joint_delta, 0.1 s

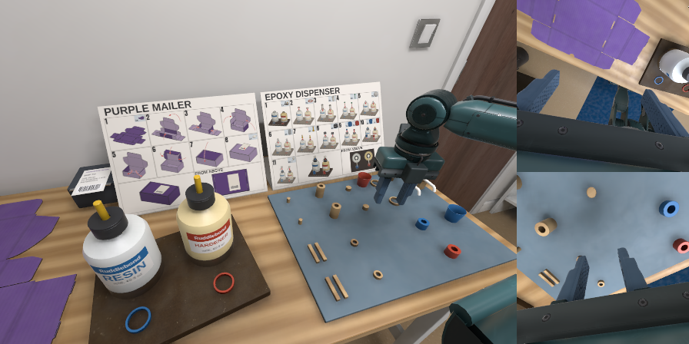R joints 124 83 -124 106 94 -88 45, 386 -438 123, 0 1 -100, -39 -92 -1, 40. L joints -19 131 35 70 125 -111 15, 412 442 423, 0 0 -100, 16 -99 0, 110. Torso joints 344. Base. Head -19 36. Camera 112 -28 486, 76 -26 -59, -32 -95 0

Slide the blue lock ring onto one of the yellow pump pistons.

R478545503455466507368500 L499500500500500500500500 E501500
